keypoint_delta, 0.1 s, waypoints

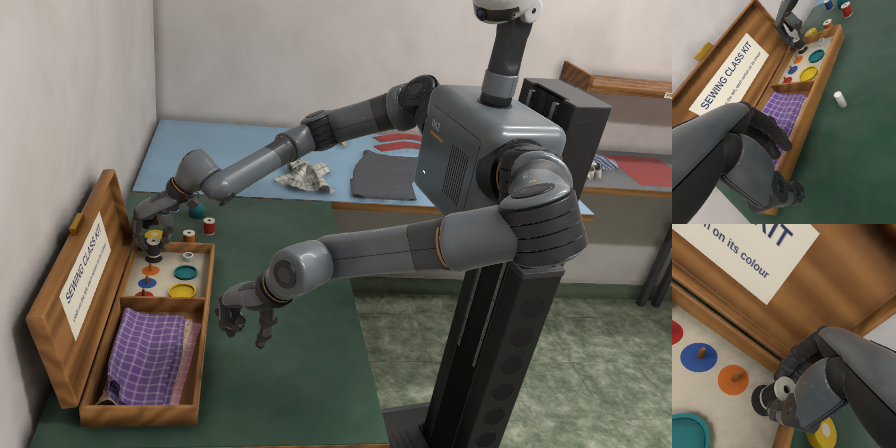R -344 761 1189, 0 100 1, -99 0 -11, 21, tips 17 26 123, 25 64 125, 6 63 124, -14 43 57. L -75 687 813, -1 100 -1, 84 0 -54, 40, tips 17 -19 124, 26 -75 125, 6 -75 125, -13 -40 67. Camera 1625, 6 48 87, 99 -12 0

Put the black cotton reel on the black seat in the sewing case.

R500506500486501498513500501t501513497i499494499m500495498r500499500 L500500500t500500500i500500500m500500500r500500501
